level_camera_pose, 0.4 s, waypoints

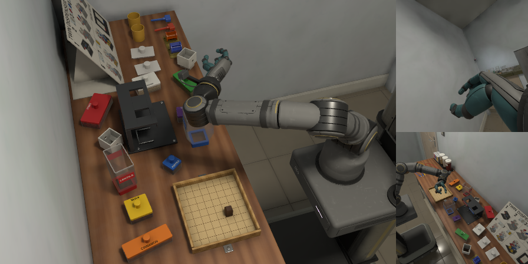R 38 788 941, -25 22 94, 89 -33 31, 14, tips 13 20 103, 14 57 104, 5 36 61. Base. Camera 1962, 0 77 64, 100 1 0
R510697485475522594589467531014t500500500i500500500m500500500 B500500500

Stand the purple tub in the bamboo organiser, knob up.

R505701487448544573560457568023t499495501i499507501m500501501
